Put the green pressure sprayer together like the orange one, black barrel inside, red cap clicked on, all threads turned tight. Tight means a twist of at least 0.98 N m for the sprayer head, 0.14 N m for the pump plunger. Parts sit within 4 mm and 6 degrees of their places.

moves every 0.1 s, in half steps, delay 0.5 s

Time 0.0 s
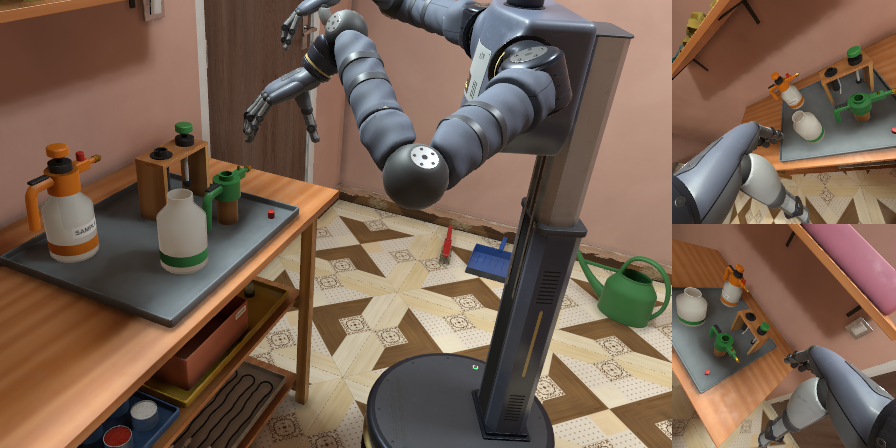C530 R490589618500600500400500502096t515488623i521606624m504606625r487607622l472604602e544571686 L481606516500600500600500498096t515512623i521394624m504394625r487393622l472396602e533593448

hold
B500500503
B500500510
B500500520
L500500497 B500500531
R499500496 B499500541
L502500496 B499500549
R502498496 B499500556
B500500563
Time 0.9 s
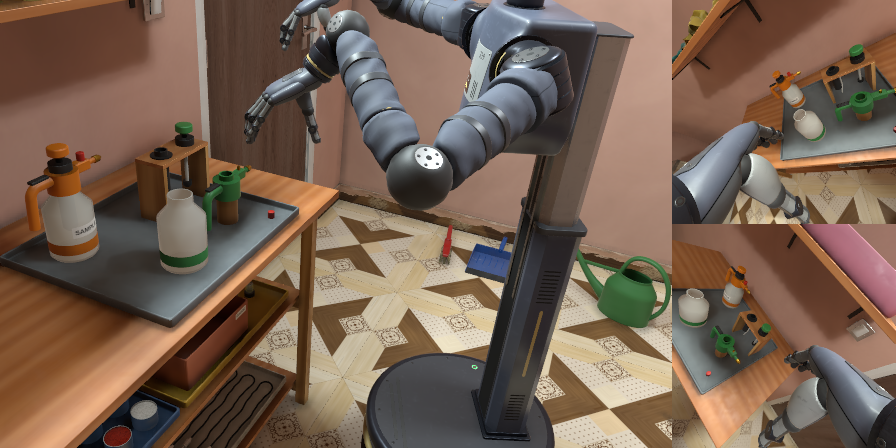C530 R488589614500600500400500499096t515488623i521606624m504606625r487607622l472604602e541571684 L482606513500600500600500501096t515512623i521394624m504394625r487393622l472396602e536593446

L500500497 B499500569
R499500498 B499500573
B499500576
B499500578
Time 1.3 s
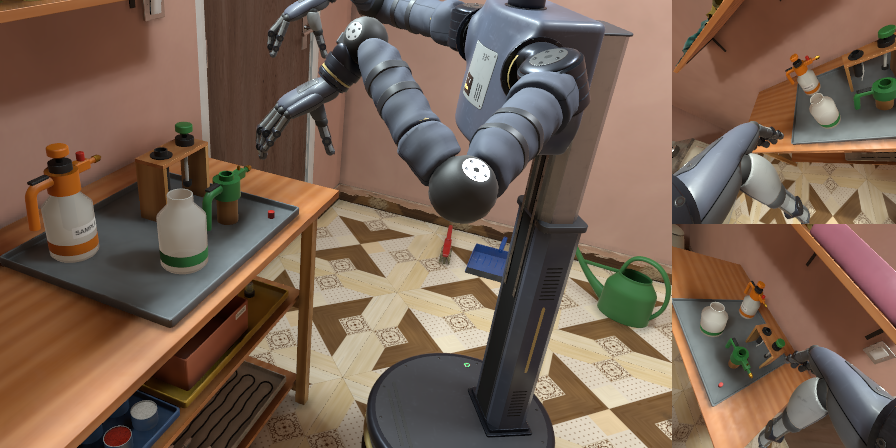C530 R482589596500600500401500484096t515488623i521606624m504606625r487607622l472604602e524571673 L491606495500600500599500515096t515512623i521394624m504394625r487393622l472396602e554593437

B499500579
B499500579
B499500577
B499500574
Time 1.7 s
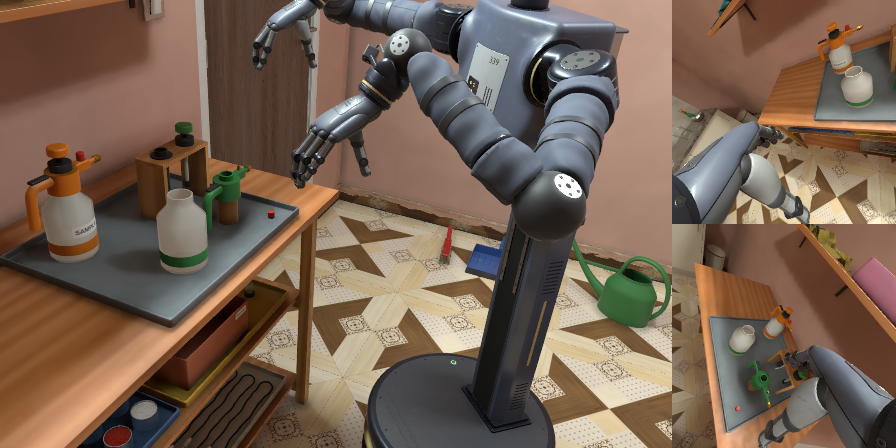C530 R478589567500600500407500463096t515488623i521606624m504606625r487607622l472604602e501571652 L509606471500600500593500537096t515512623i521394624m504394625r487393622l472396602e584593428

B500500569
B500500563
B499500556
B499500548
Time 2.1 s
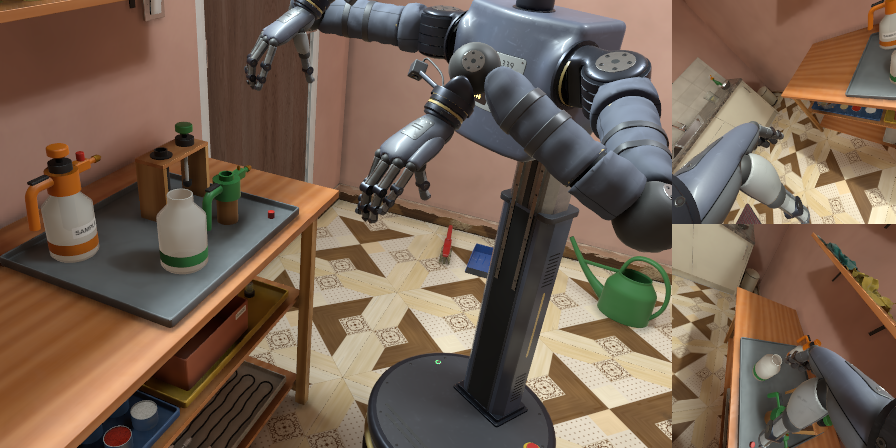C530 R480589536500600500419500442096t515488623i521606624m504606625r487607622l472604602e483571624 L534606450500600500581500558096t515512623i521394624m504394625r487393622l472396602e617593426

L500498503 B500500540
R500500503 B500500531
L497500502 B499500521
R497500502 B500500511
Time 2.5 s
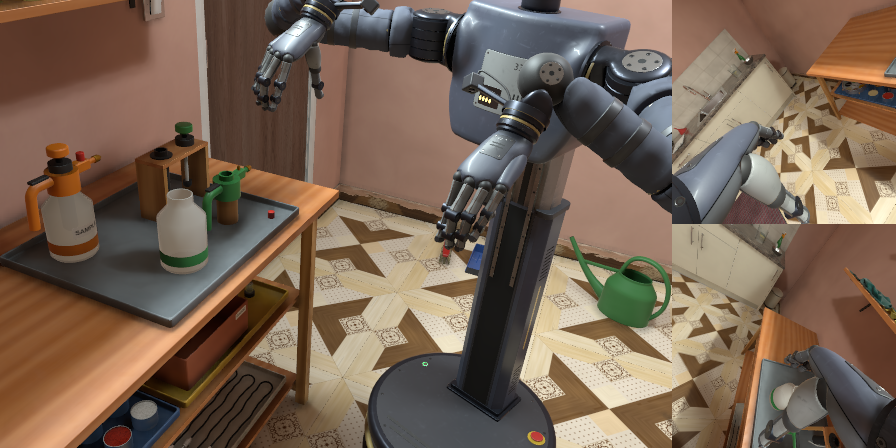C530 R488589511500600500432500427096t515488623i521606624m504606625r487607622l472604602e474571598 L558606437500600500568500573096t515512623i521394624m504394625r487393622l472396602e644593431

L497500502 B503500503
R498500504 B510500501
B521500503
B532500505
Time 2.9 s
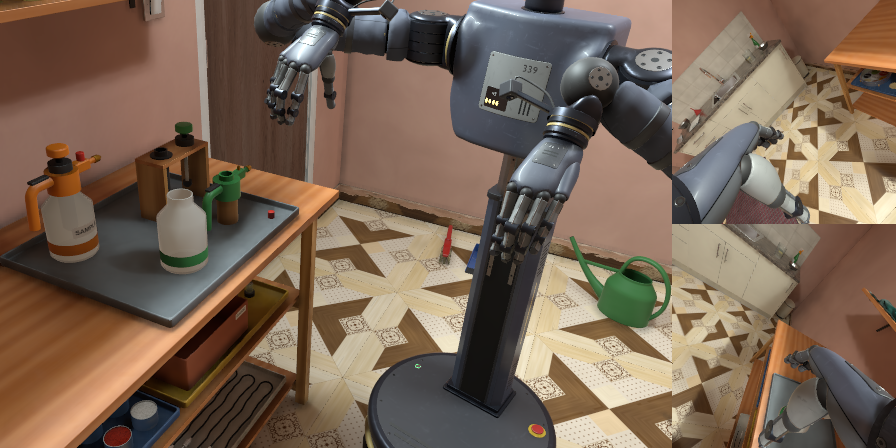C530 R494589500500600500439500421096t515488623i521606624m504606625r487607622l472604602e471571585 L571606433500600500561500579096t515512623i521394624m504394625r487393622l472396602e656593435

B542500507
B550500508
B557500509
B561501510
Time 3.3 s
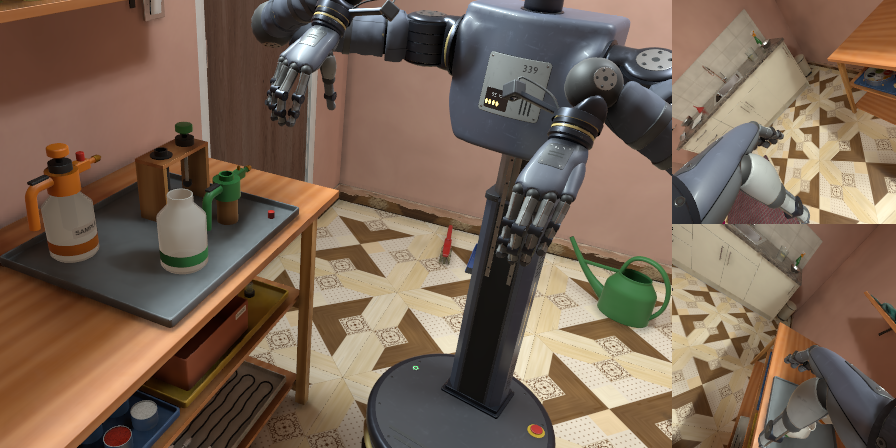C530 R492588497500600499440499420096t515488623i521606624m504606625r487607622l472604602e468571580 L569606431500600500560501580096t515512623i521394624m504394625r487393622l472396602e655593432

B564501511
R500500497 B565501510
B564500509
B561500509
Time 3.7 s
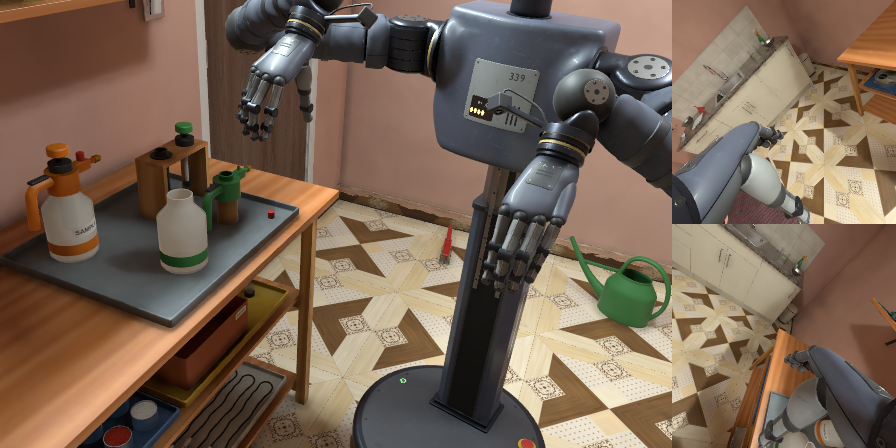C530 R481589476500600500442500419096t515488623i521606624m504606625r487607622l472604602e455571560 L559606412500600500558500581096t515512623i521394624m504394625r487393622l472396602e645593416

B556501510
B549501510
B540500506
B530500503
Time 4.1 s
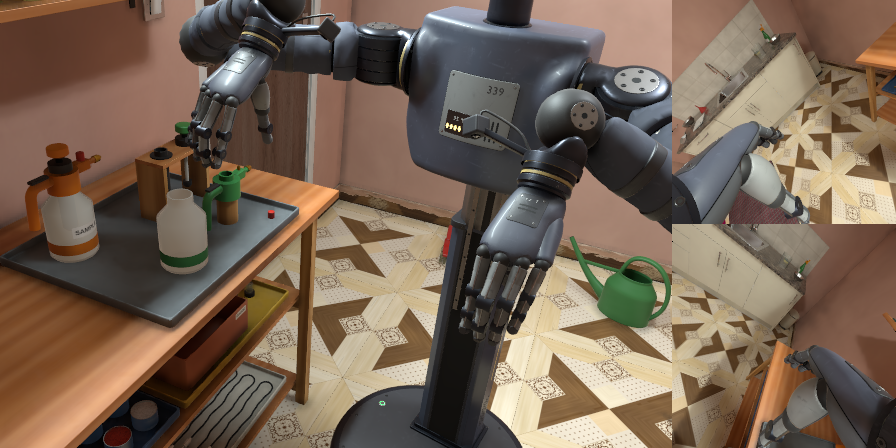C530 R466589449500600500445500417096t515488623i521606624m504606625r487607622l472604602e438571532 L547607387500600500556500583096t515512623i521394624m504394625r487393622l472396602e633593394

B520500503
B509500502
B502500497
B501500490
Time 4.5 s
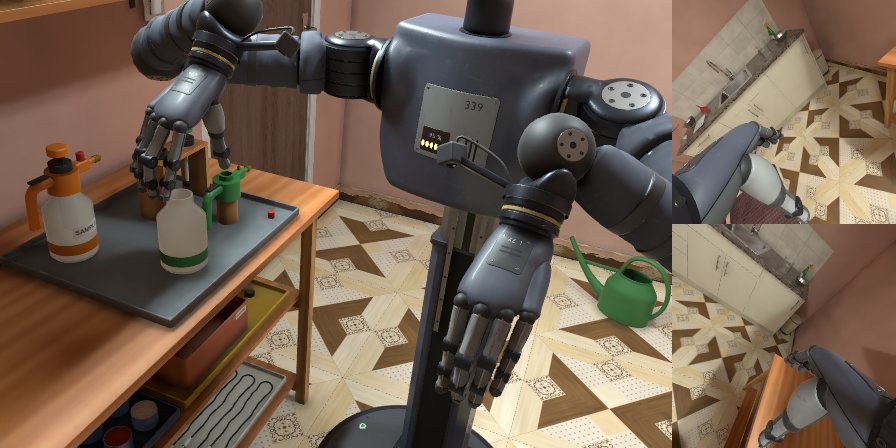C530 R456589427500600500447500415096t515488623i521606624m504606625r487607622l472604602e426571510 L538607367500600500553500585096t515512623i521394624m504394625r487393622l472396602e624593377

B502500481
B503500473
L493502498 B504500465
L496500501 B506500458
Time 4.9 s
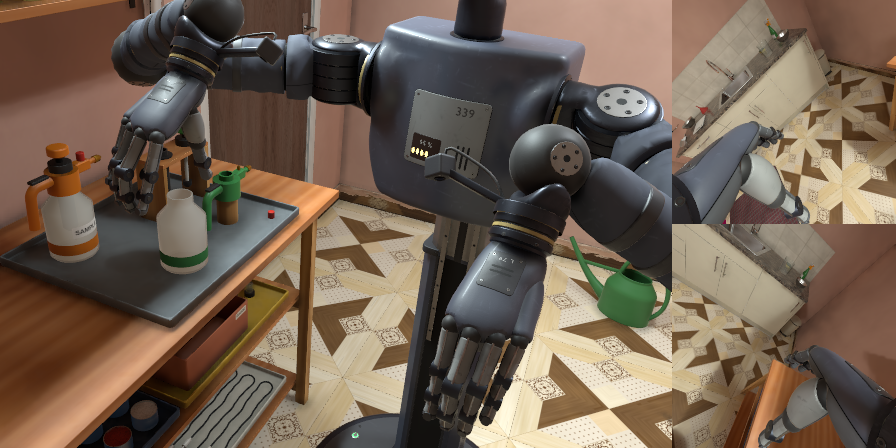C530 R453589422500600500447500415096t515488623i521606624m504606625r487607622l472604602e423571505 L536607363500600500553500585096t515512623i521394624m504394625r487393622l472396602e621593373

R498500504 B506500451
L500498503 B507500445
B508500439
B508500434
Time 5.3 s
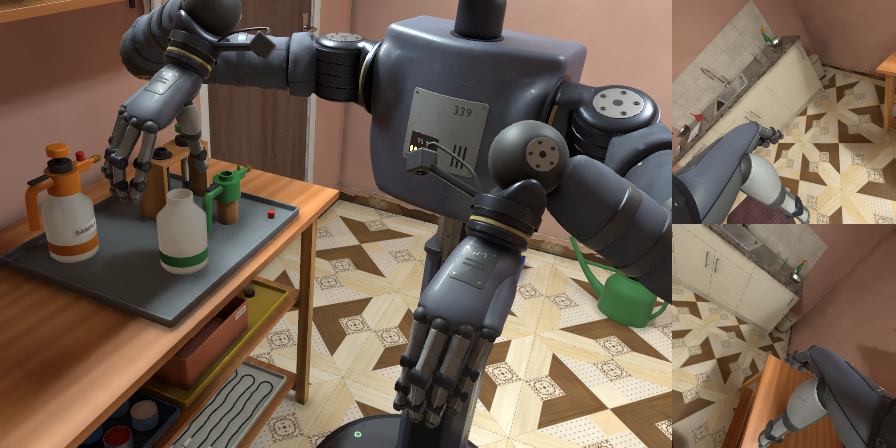C530 R448589430500600500441500420096t515488623i521606624m504606625r487607622l472604602e423571515 L525607364500600500559500580096t515512623i521394624m504394625r487393622l472396602e611593368

R498500501 L497500500 B509499429
B510499426
B510499423
B510499421
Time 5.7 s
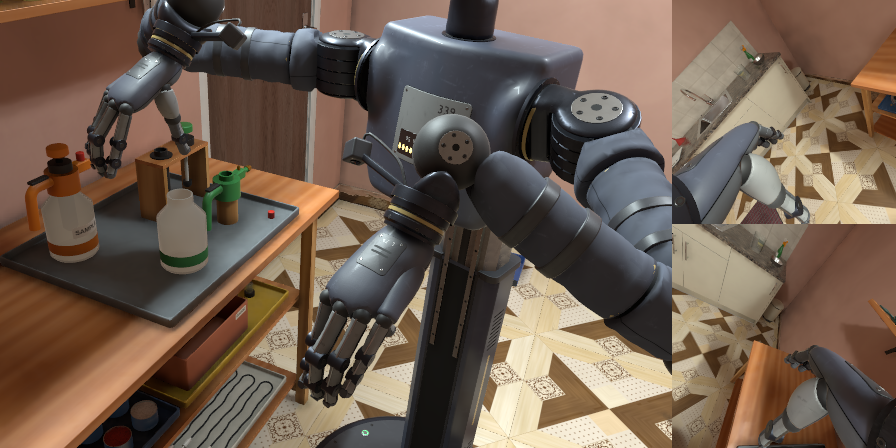C530 R437589448500600500428500430096t515488623i521606624m504606625r487607622l472604602e427571535 L502606370500600500572500569096t515512623i521394624m504394625r487393622l472396602e587593359

B510499419
B510499418
B510499418
B510499420
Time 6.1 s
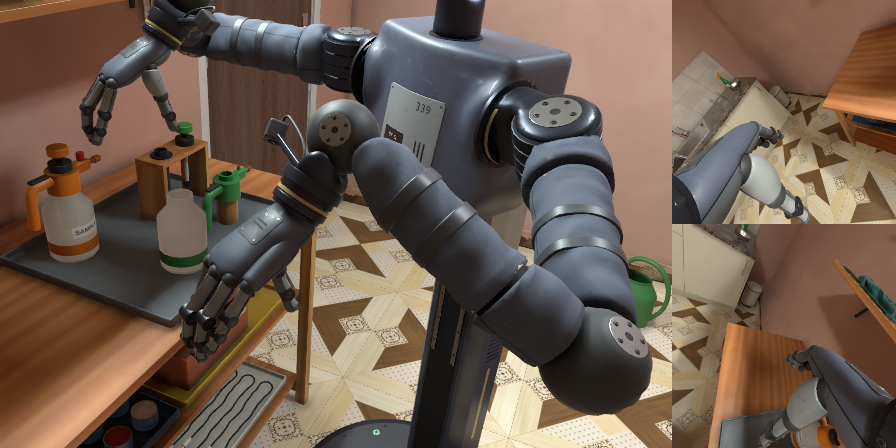C530 R427589474500600500414500448096t515488623i521606624m504606625r487607622l472604602e437571562 L473606383500600500586500552096t515512623i521394624m504394625r487393622l472396602e553593353

B510499423
B510499425
B509499428
B508499433
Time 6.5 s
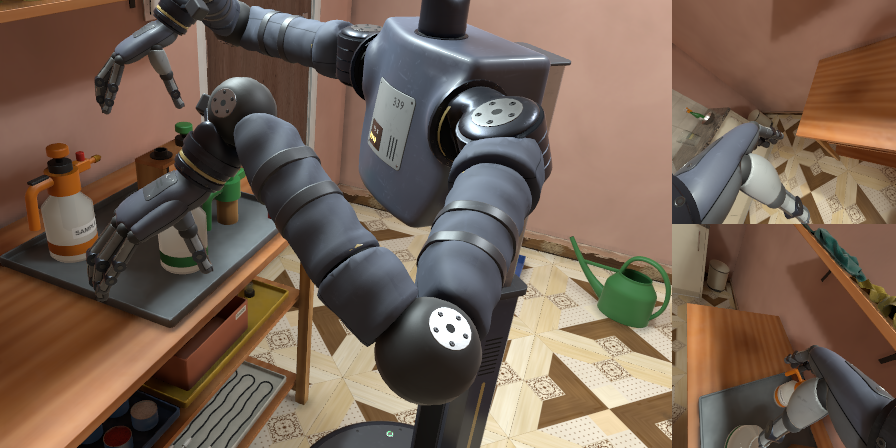C530 R423589505500600500404500471096t515488623i521606624m504606625r487607622l472604602e455571587 L445606406500600500596500528096t515512623i521394624m504394625r487393622l472396602e515593357

B508499439
B507499444
B506499450
R500500497 B505499457
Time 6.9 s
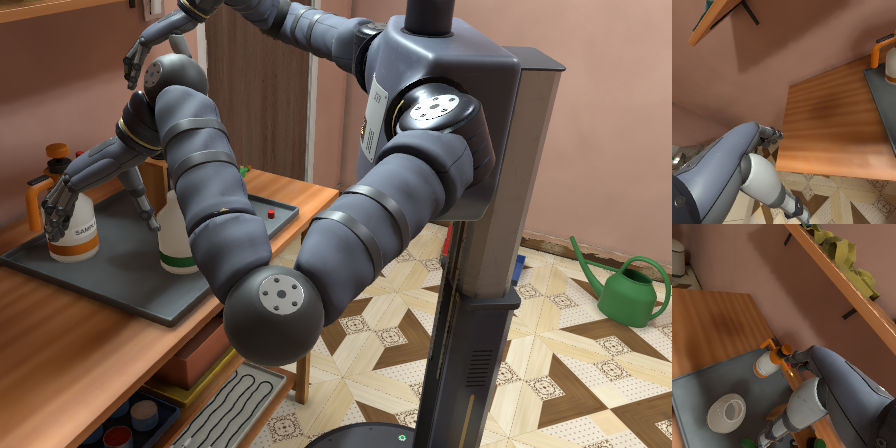C530 R426589534500600500400500494096t515488623i521606624m504606625r487607622l472604602e476571606 L425606432500600500600500505096t515512623i521394624m504394625r487393622l472396602e482593368

B505500465
L500500497 B504500472
L500500497 B502500479
B501500487
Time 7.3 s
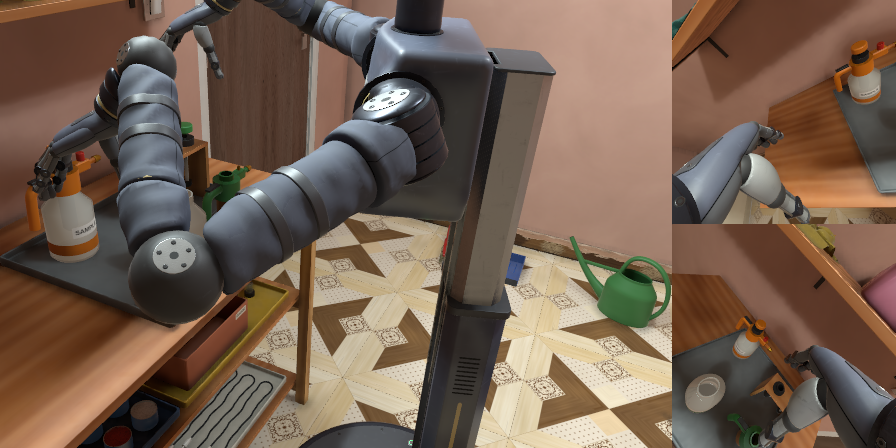C530 R433589555500600500401500512096t515488623i521606624m504606625r487607622l472604602e495571617 L414606455500600500599500488096t515512623i521394624m504394625r487393622l472396602e459593382

R500498497 L502498496
L502500496
hold
R499500498
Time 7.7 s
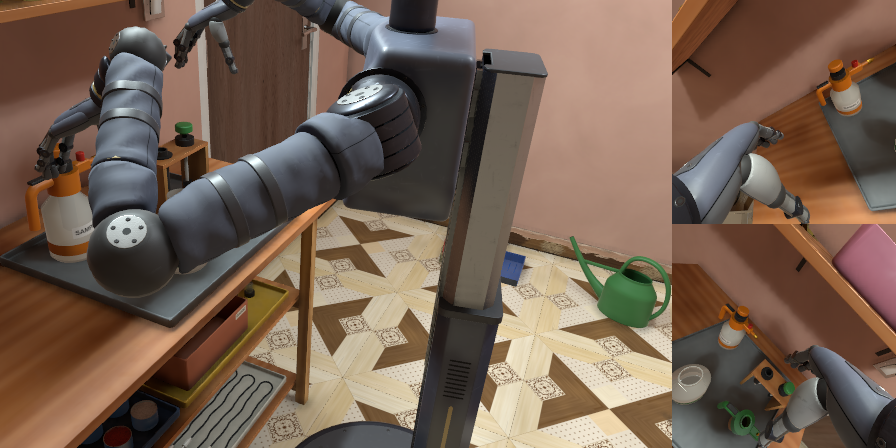C530 R438589565500600500402500521096t515488623i521606624m504606625r487607622l472604602e506571621 L410606467500600500598500479096t515512623i521394624m504394625r487393622l472396602e448593390

hold
hold
hold
Lt500504499i500495498m500498499
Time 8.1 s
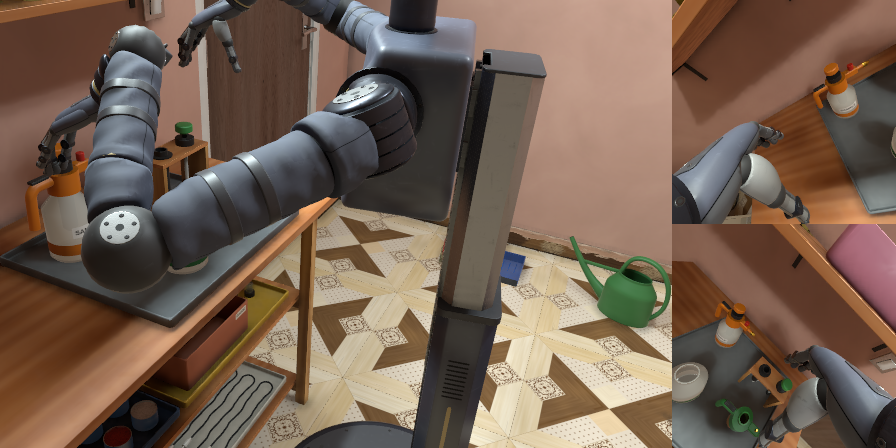C530 R439589565500600500402500522096t515488623i521606624m504606625r487607622l472604602e506571622 L410606468500600500598500478096t515512623i521394624m504394625r487393622l472396602e448593390

Lt498512494i500491495m500491495r500495497l500498498
Lt501519489i500480487m500483489r500487492l499491494
Lt502519487i500480485m500481487r500483489l499487490
Lt500513489m500488491r500483487l497481483
Lt502507493i500493492m500491492l498486486
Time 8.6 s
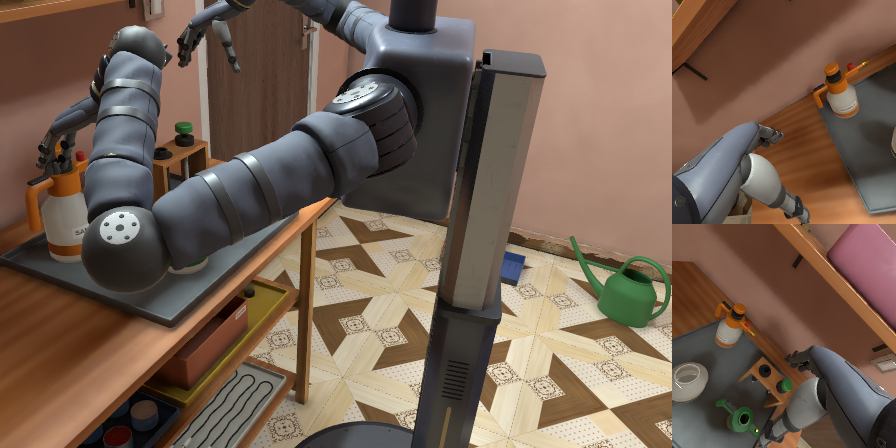C530 R439589565500600500402500522096t515488623i521606624m504606625r487607622l472604602e506571621 L410606468500600500598500478096t515512623i521394624m504394625r487393622l472396602e448593390

Lt499503497r500493494
Lt498501498r500496497l500497496
Lt499500499
Rr500498500 Lt500500499
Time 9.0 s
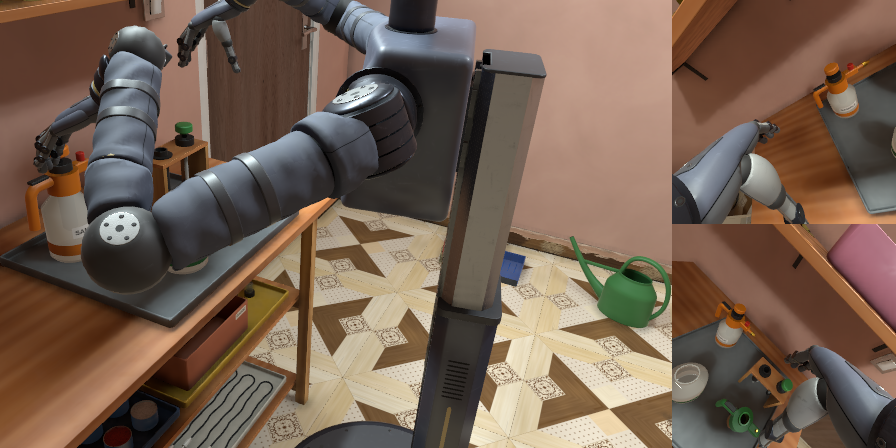C530 R439589565500600500402500522096t515488623i521606624m504606625r487607622l472604602e506571621 L410606468500600500598500478096t516532611i521375612m504376614r487379613l471386596e448593390

Ri501500500m501500500r500475500l501490505
Ri502500500m502500500r501445484l504460505
Rr502440459l507438484
Ri502500500r503460446l506447457
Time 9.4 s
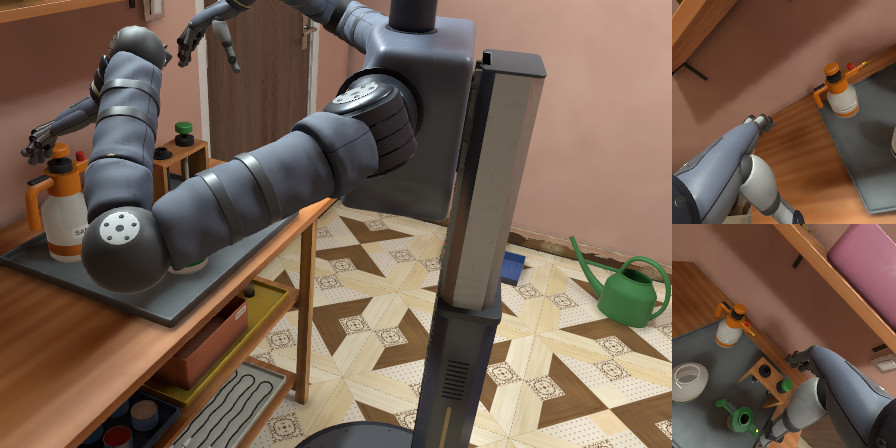C530 R439589565500600500402500522096t515488623i521606624m504606625r487607622l472604602e506571621 L410606468500600500598500478096t515536607i521371607m504370608r487370605l470376584e448593390

Rr502486464l503474455
Rl500497472
Rr500500498l500500493
R498500501500504500500t500505501i500492501m500495500r500501496l500501496 L501502502502500499500
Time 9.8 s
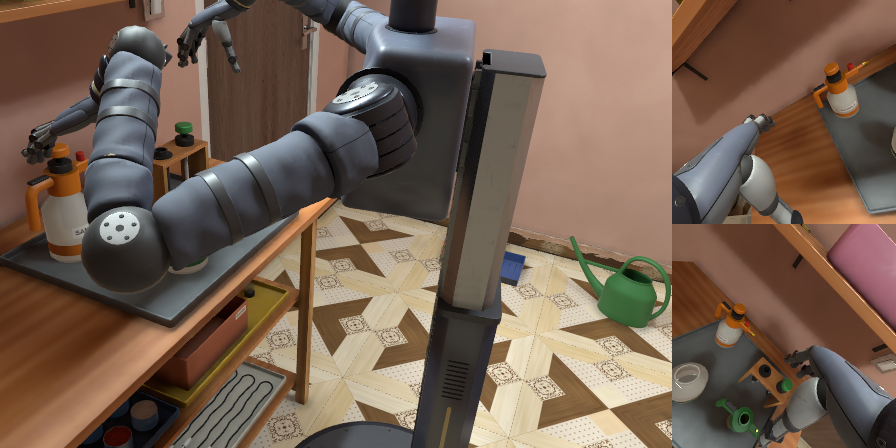C530 R439589565500600500402500522096t515488623i522605624m505606625r488566615l474579610e506571622 L410606468500600500598500478096t515536606i521371607m504370608r487369604l470376585e448593390

R485500507500516500500t500512501i500485501m500488500 L501510507508504497500
R467500513500530500500i500486501m500488500r500500497 L501524514515508493500
R439506525500538500500t500513500i500489500m500488500 L502546529527514486500
R413518535500536500500t500513500i500491500m500488500 L501564543539520482500
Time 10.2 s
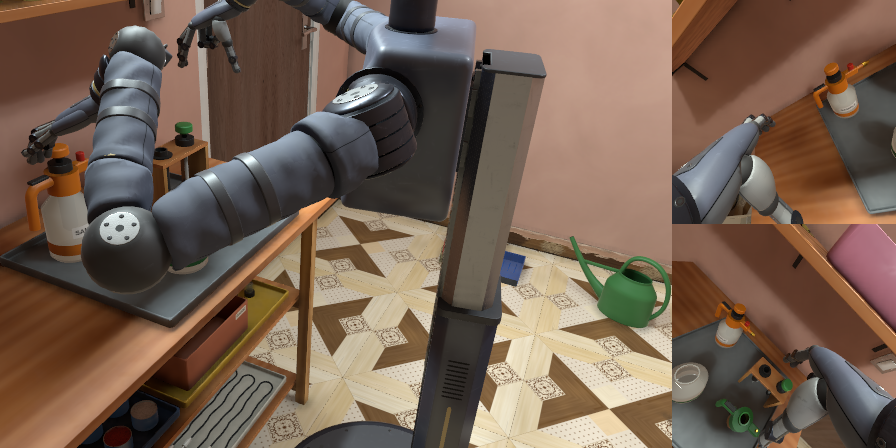C530 R439589565500600500402500522096t515488623i524605624m506606625r490540570l478539562e506571622 L410606468500600500598500478096t515536606i521371607m504370608r487369604l470376585e448593390

R398546542500522500500t500507500i500496500m500489500 L502580554550524476500
R398574545t500506500i500496500m501495500 L504590560555528472500
R416600538t500505500 L505594562557528473500
R441616529501500502500t501516499i499492499m500495499r500501498l501500498 L505594565557526473500
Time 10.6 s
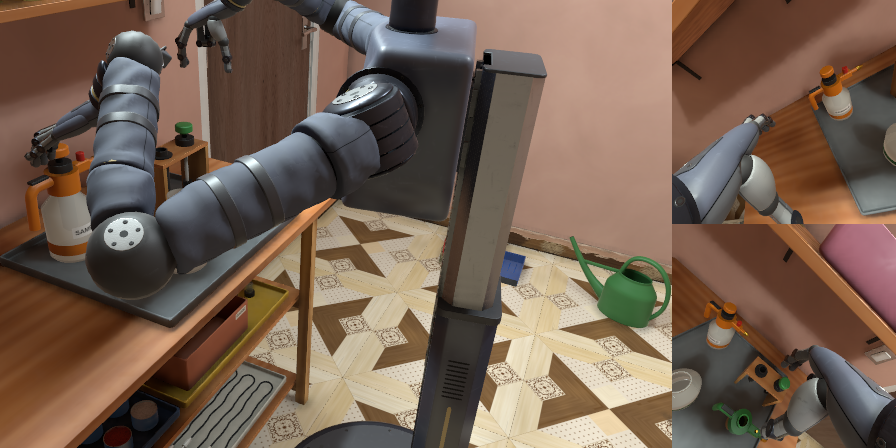C530 R434589567500600500407500537079t515499624i524591626m506595625r490540566l478539560e500570619 L411610471504600508596498474096t515536606i521371607m504370608r487369604l470376585e451598388

R470622516t500506500i500498500m500496500r500500499l501500500 L503594566557526473500
R488616504t500497500i500501500m500499500r500500501 L503596566557526473500
R497594502r500500501 L508602565554524475500
R501572502m500502500 L511604565551522478500
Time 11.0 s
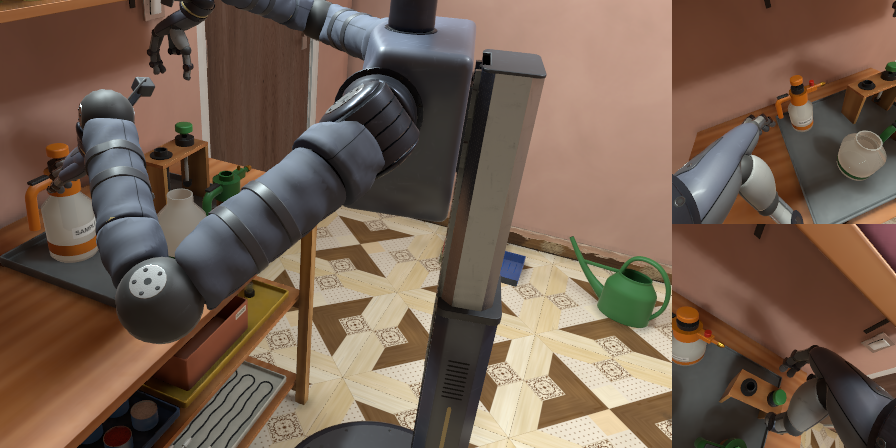C530 R412601576501600499413501549060t515509624i524584626m506584625r490540566l478539559e493576614 L412628484527587540588494454096t515536606i521371607m504370608r487369604l470376585e460612387

R503548500 L514598560542520482500
R502530499 L515588552532516485500
R500518500 L516578543524512489500
L513560530517508492500
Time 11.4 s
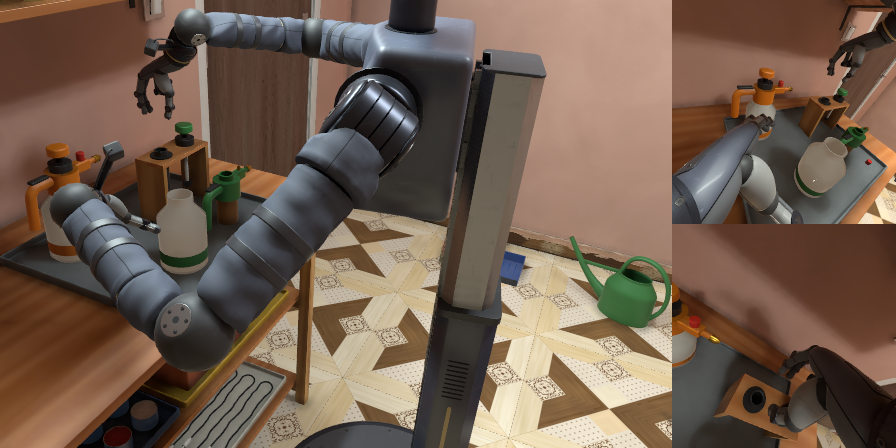C530 R406626579501600500413501549052t515515624i524581625m506581625r490540566l479539559e494586614 L414647499553556564576501436096t515536606i521371607m504370608r487369604l470376585e466631402

L509538518509504495500
L503518508504502499500
hold
hold
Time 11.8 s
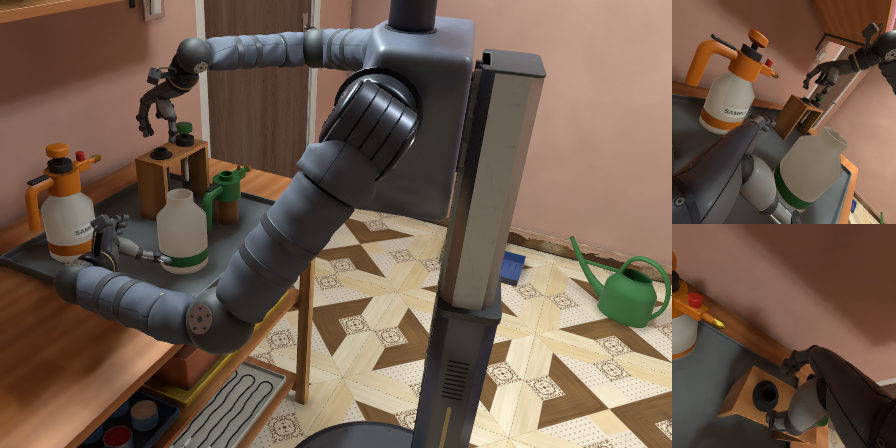C530 R406636579500600500413500549056t515511624i524582625m506583625r490540566l479539559e494589613 L417667512568527568567512427096t515536606i521371607m504370608r487369604l470376585e466640427

R500502497t500502500i500499500m500499500 L502502499t500499501i500500501m500501501r500501501l500501501
R500512497t500510500i500491500m500491500 L509502508t500496505i500505505m500505505r500505505l502505506
R499522498t500513500i500488500m500488500 L519500518
R499530498t500512500i500488500m500488500 L537498534t500496504i500505504m500505504r500506505l501505505
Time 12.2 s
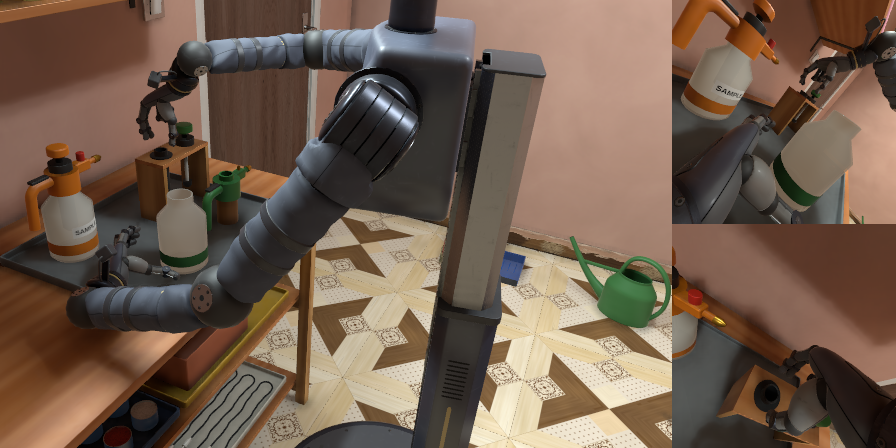C530 R406636579500600500413500549056t515511624i524582625m506583625r490540566l479539559e494589613 L419674516571520567565516426096t515536606i521371607m504370608r487369604l470376585e465639434

R500532500501500502500t500510500i500487500m500488500 L550498545t500497503i500505504m500505504r500506505l501505505
R501522502t500509500i500494500m500495500 L548500541497500500500t500497502i500505504m500505504r500506504l500505504
R502508499500500500500t500502500i500494500m500495500 L535500531t500497502i500505504m500505504r500506504l500504504
R502504499t500505498i499497498m500497498 L519500518t500497502i500505504m500505504r500506504l500505504
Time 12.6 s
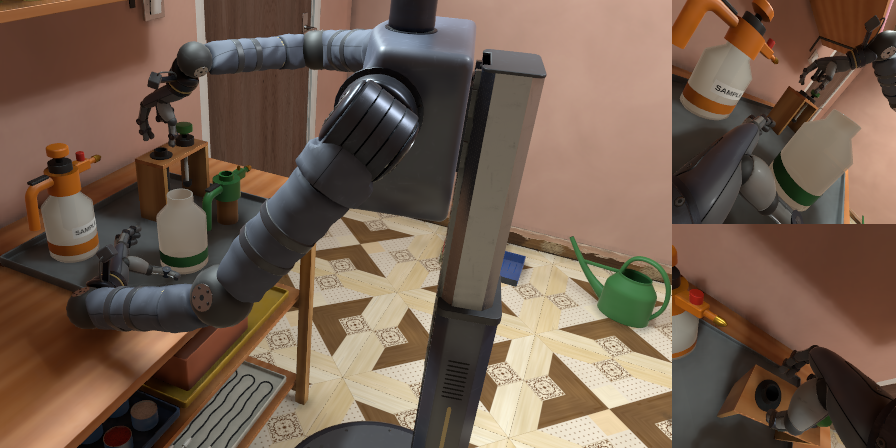C530 R406638579500600500413500549047t515516624i524578626m506578625r490540566l479539559e494590613 L420674517571521567565516426096t515534609i521373609m504372611r487372607l471380589e466640434

R500504500t502520493i498489496m499489495r500500497l500500498 L508500507t500496502i500505504m500505504r500505504l500504504
Rt504534486i498484494m499484493 Lt500496502i500499499m500505503r500505503l500505503
Rt504537484i498483494m499483493r500500497l500500497 Lt500496502i500498498m500506503r500506503l500504503
Ri498482494m499483493r500500497 Lt500496503m500506504r500506503l500508505
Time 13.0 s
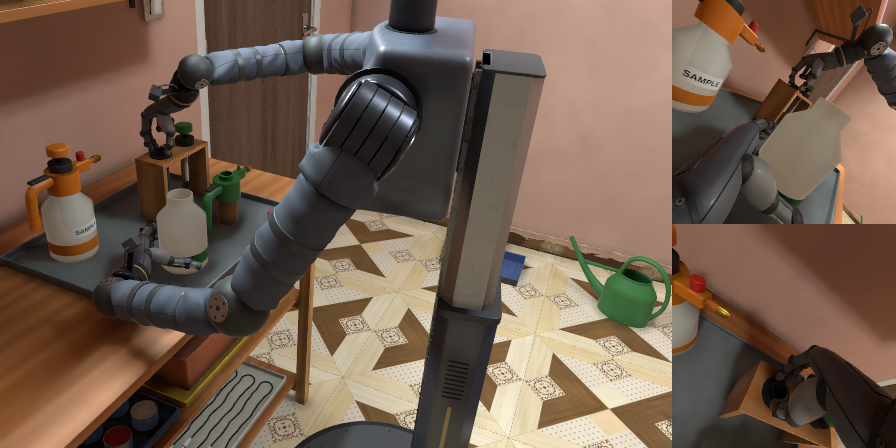C530 R406643579499600500413499549026t515526625i524566626m506567626r490540566l479539559e494592613 L430674525571521567565515426096t515530613i521379614m504378616r487379613l472386595e473644434

Rr500500497l501501498 Lt500496503m500505503
Rm500482493r500500497l501501498 Lt500496503m500505503r500504502
Rt504534485i496481493m501483493r500500497l501501498 Lt500496502m500506502r500504502l500501500
Rt504533486i496482494l500500498 Lt500495503m500505502r500504502
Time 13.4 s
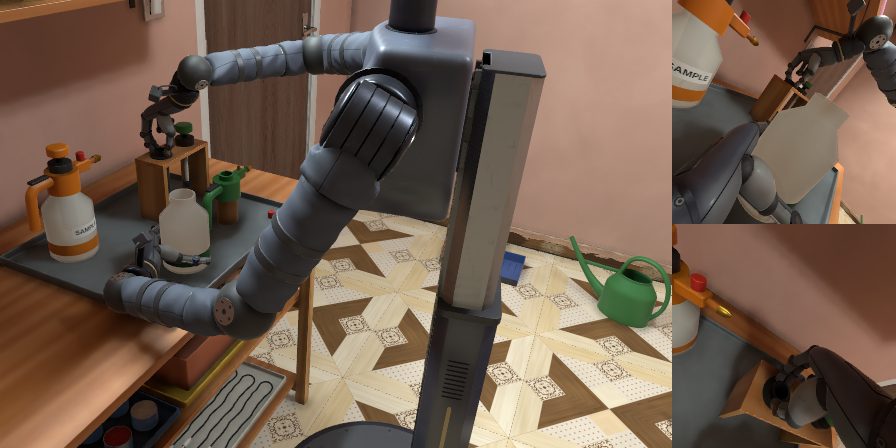C530 R406643578500600500413500549022t516528624i524564625m506565624r490540564l479539558e494592613 L432674527571521567565514426096t515525615i521382617m504384620r488385617l472393600e474645434

Rt503531487i497483494m500484493r500501497l500500498 Lt500494503m500505501r500504501l500499500
Rt503530488m499485494l500500498 Lt500494503m500505500r500506500l500494497
Rt503529489i497484495 Lt500494503m500505500
R500498500t503528489i497485495m500486494r499501499l500501499 Lt500495502m500505500r500505500
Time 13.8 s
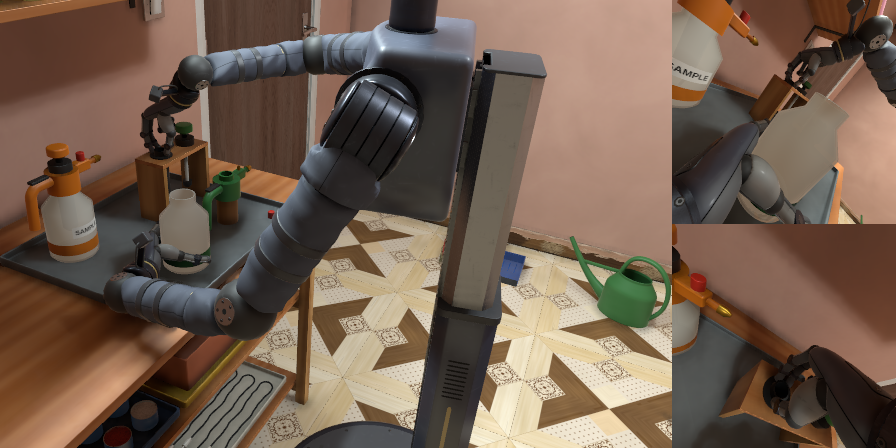C530 R406643579500600500413500549021t515528623i525564625m505565625r490540560l479540555e495592613 L432674527571521567565514426096t515520619i521380615m504391624r488391620l472399604e474645434

R500494500t503527490r499501499l500501499 Lt500498500m500501500r500496500l500501500
R502472499501500502500i497485495m500487495 Lt500484504i500507503m500505501l500502501
R503446498502500506500t503526490i497486495r500501499l500501499 Lt500469504i500514505m500510500
R509418495506500511500 Lt501459502i499518506m500514500l500499500
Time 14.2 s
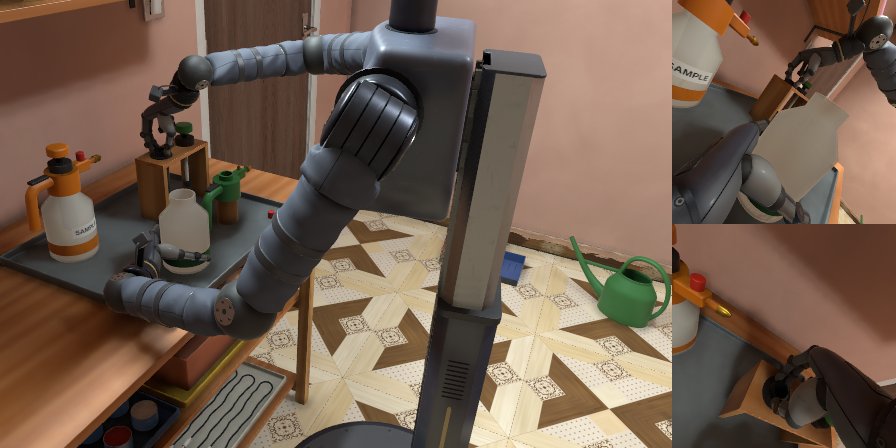C530 R406643579500600500413500549022t515528624i525564625m506565625r491541557l479540552e495592613 L432674527571521567565514426096t515514622i521380615m504398625r488398622l472395602e474645434

R517398492505500513500t503525491r500501499 Lt501465501m500518500r500503501
R520386490504500512500 Lt500466501i500516506m500524500r500506501
R520388490503500508500t503526491 Lm501525499l500502501
R515406490502500503500
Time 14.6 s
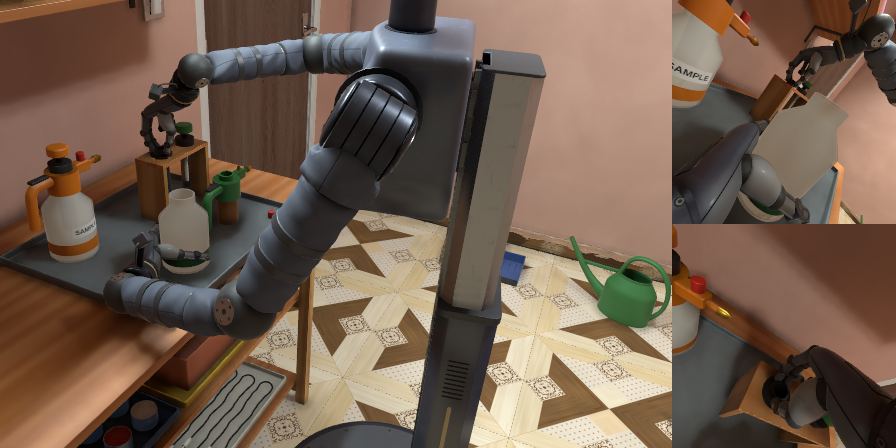C530 R406639578499600501413498549022t515528624i524564625m506565625r490542556l478541551e495590613 L431674527571521567565514426096t515507624i521384617m504398625r488395621l472395602e474645434

R513430487 Lt500463501m501523499
R514456469500500497500 L500502500
R519480450499500496500 Li500514504l500499499
R526492426496500495500 L500504500
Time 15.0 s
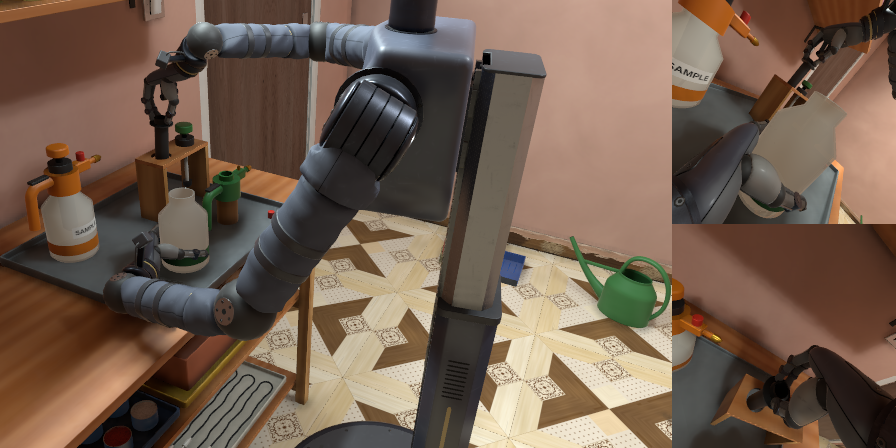C530 R409617577489599504414489549022t515528624i524564625m506565625r490543556l478542551e496582616 L432674527571521567565515426094t515502625i520389619m503397625r488397622l472394601e473645434

R532494408496500495500
R535492399498500494500e448482462
R537492398497500492500t504527490i497486495e448454457 Le502500499
R535490399497500492500e451434454
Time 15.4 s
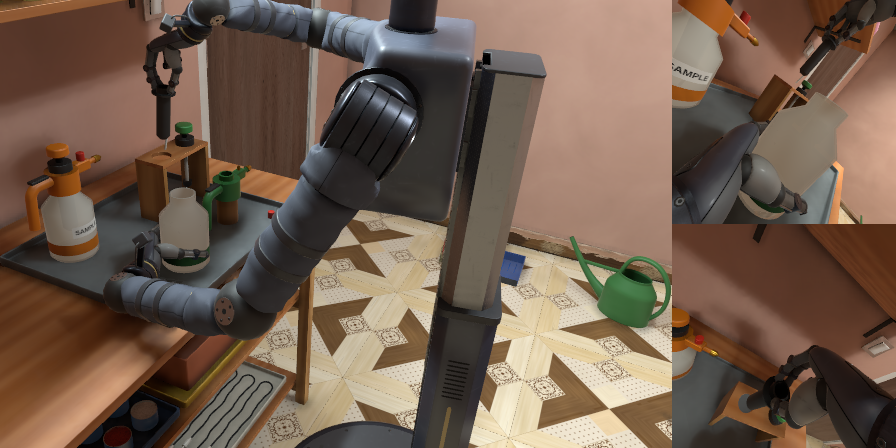C530 R413603572490599505414489549022t515527624i524564625m506565625r490543556l478542551e493577614 L431674527571521567565515426095t515504625i521390619m504398625r488397622l472396602e473645434

R536488403497500492500e456426451
R531488417497500492500t504529489i497485495m500486494e465426449
R524488433498500494500e474434454
R515490455e484454467
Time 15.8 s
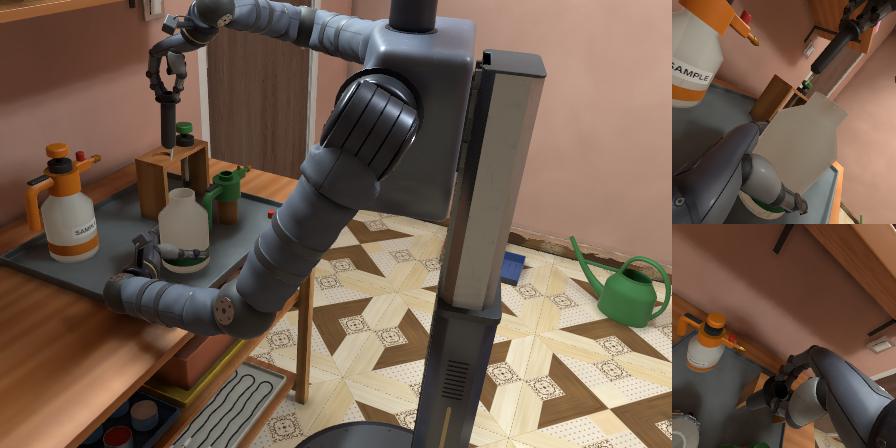C530 R420602552493600503413493549022t515527624i524564625m506565625r490543556l478542551e482572606 L431674527571521567565515426095t516504625i521390619m504398625r488397622l472395601e473645434

R509494473t503529489e492472481 Lt499463500i500512504r500504501l500499500
R504498489499500498500
hold
Lt498465500m500524499l501502501
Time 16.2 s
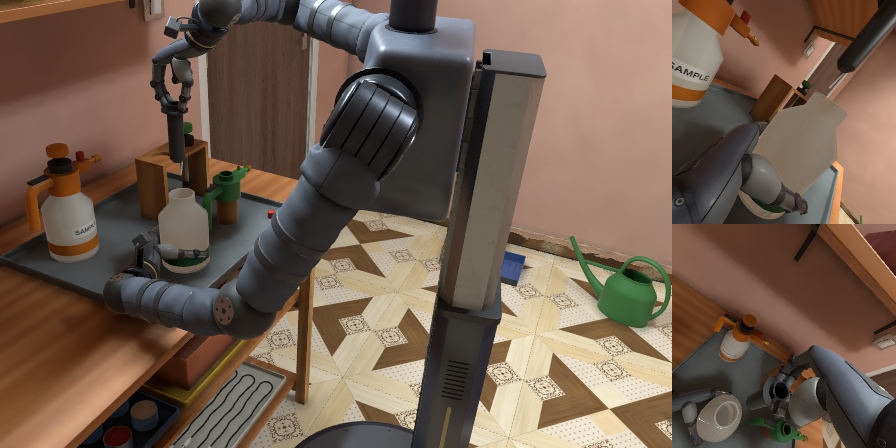C530 R428600532498600501413498549022t515528624i524564625m506565625r490543556l478542551e474557595 L431674527571521567565515426095t516504625i521390619m504398625r488397622l472395601e473645434

hold
R500500500
hold
hold
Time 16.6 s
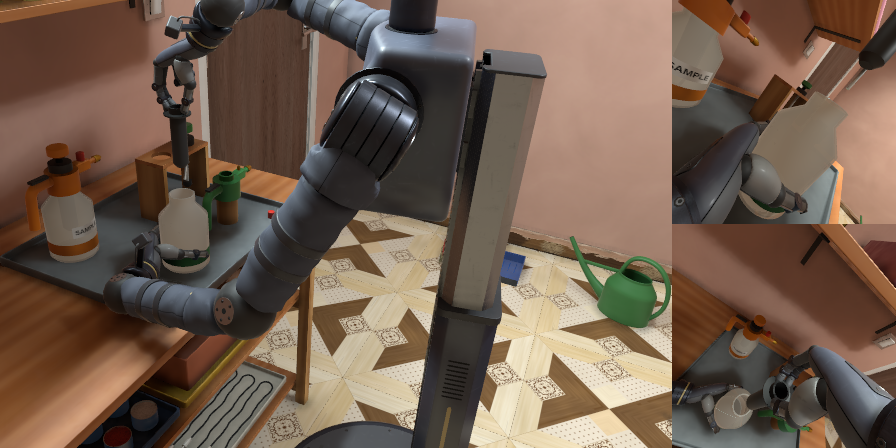C530 R430599527500600501413499550022t515528624i523564625m506565625r490543556l478542551e473553592 L431674527571521567565515426093t516502625i521390619m504398625r488398622l471394601e473645434

R499516498e502492499
R496536498501500502500e500490497
R497558500e496508498
R500576500
R500590500
R500594500
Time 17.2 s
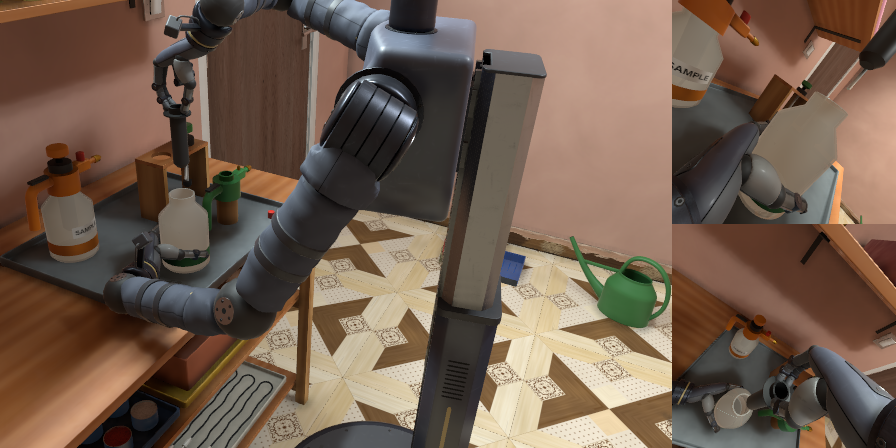C530 R430599527500600500413500550022t515528624i523564625m506565625r490543556l478542551e473552592 L431674527571521567565515426094t516503625i521390619m504398625r488398622l472396602e473645434

R500592500
R500586500
R500574500 Lt497465501i500511504r500505501l500499499
R500560500
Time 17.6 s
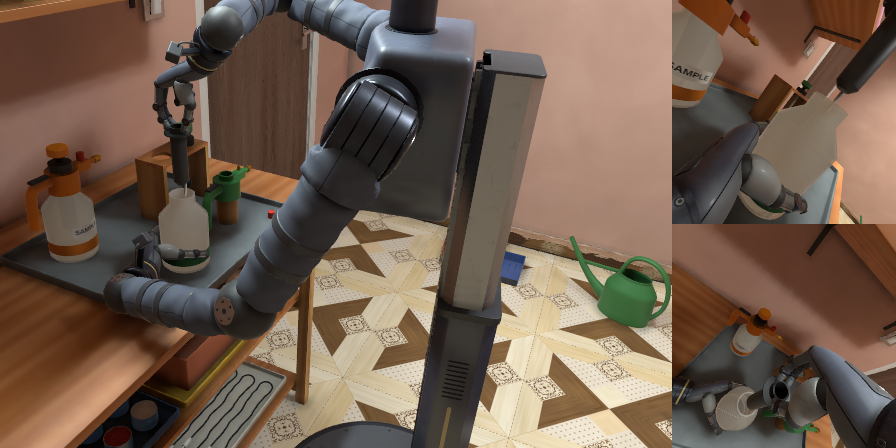C530 R429613526499600501413499550022t515528624i523564625m506565625r490543556l478542551e471558591 L432674527571521567565515426094t516503625i521390619m504398625r488398622l472396602e473645434

R500540500
R500522500
R500510500
hold
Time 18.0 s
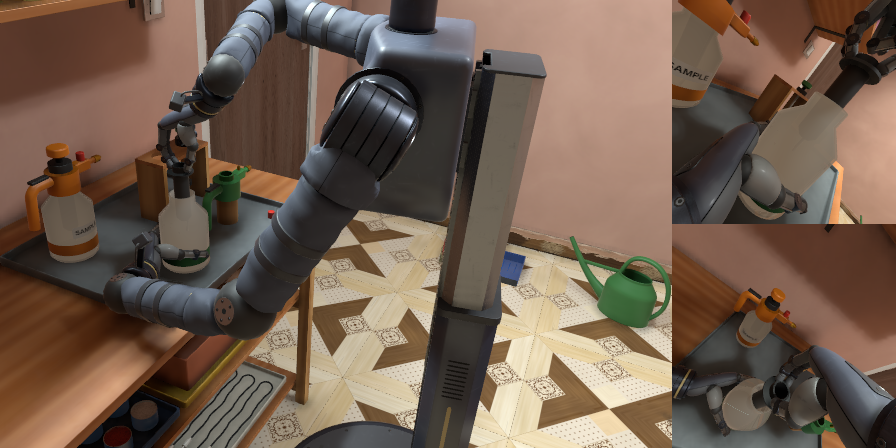C530 R429633526499600501413499550022t515528624i523564625m506565625r490543556l478542551e469568590 L431674527571521567565515426094t516503625i521390619m504398625r488398622l472396602e473645434

hold
hold
hold
Rt501515496i499492498m500493497
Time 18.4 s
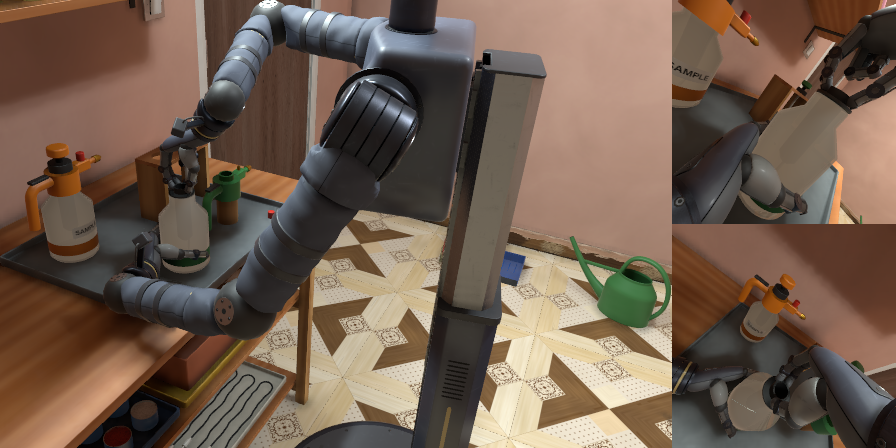C530 R429641526499600501413499550022t515528624i523564625m506565625r490543556l478542551e468572590 L431674527571521567565515426095t515504625i521390619m504398625r488398622l472395601e473645434

R500498500t500501500i500499500m500499500
R500496500t500499500i500502500m500501500
R498492501t500498500i500503500m500503500
R500478503500498500500t500497500i500504500m500504500
R502468506500494500500t500493500i500508500m500508500r500499502l500499501 Lt496465501i500510504m501524500l500499500
R507476522500476500500t500485500i500515500m500515500r500498506l501497503
R513490543500454500500t500479500i500522500m500521500r500499504l500498504
R521498572499432498500t500476500i500523500m500524500r500497504l501498506 Ll500502501
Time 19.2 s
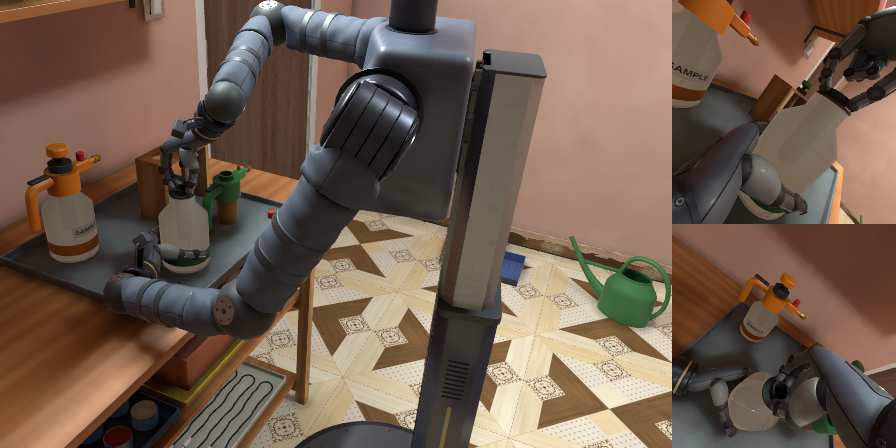C530 R429640526499600501413499550026t515525624i524566625m506567625r490543556l478542551e469571590 L431674527571521567565515426095t515504625i521390619m504398625r488398622l472395601e473645434

R528500595498418497500i500517500r500499505
R534500605499426498500l501500504
R535502610499442498500l500500502
R532514609499466498500r500500502l500500502
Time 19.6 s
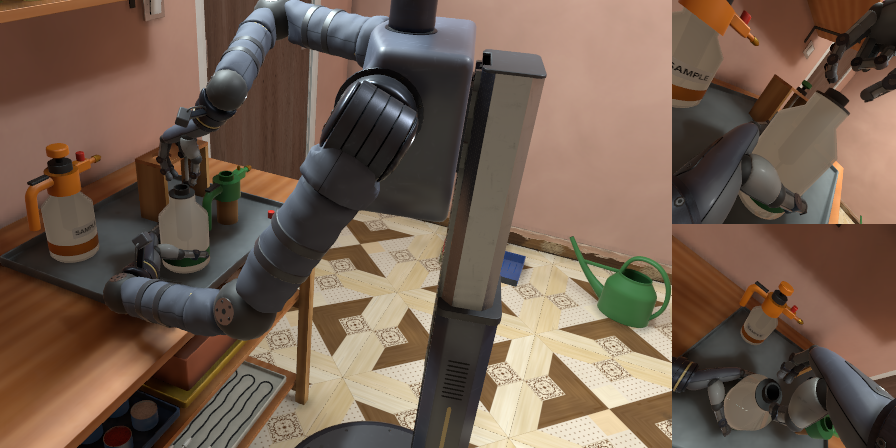C530 R430635529499600501407499538048t515515624i524578626m506578625r490541559l478540553e475567599 L431674527571521567565515426095t515504625i521389619m504398626r488398622l472394601e473645434

R530530606500488500500e611514535 Lt497466501l500499499
R526548589r500500501e579518519 L500504500
R522558567e551520510
R514548540e528512506
